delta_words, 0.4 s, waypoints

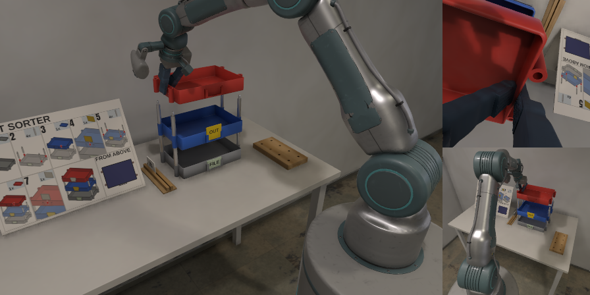R -180 383 1054, -26 90 36, -83 -1 -56, 2. Camera 1465, 0 49 87, 100 0 0

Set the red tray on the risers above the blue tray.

R right 1 down 14 away 2 tipaway 1 tipright 1 close 2
